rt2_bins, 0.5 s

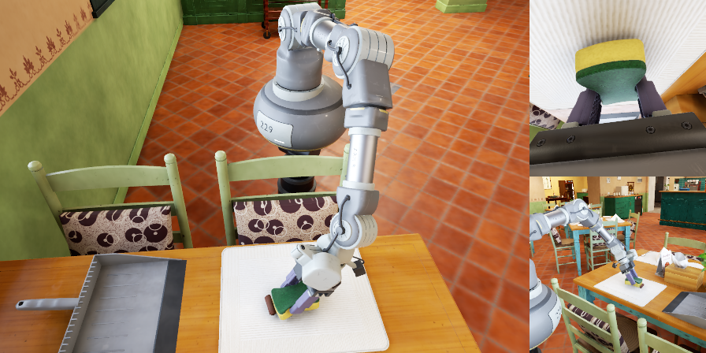R 537 377 34, 44 -27 -86, 52 86 0, 47. Camera 844 577 726, -55 -49 -67, -66 75 -2

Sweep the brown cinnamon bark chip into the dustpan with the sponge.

0 168 88 128 129 127 87 132
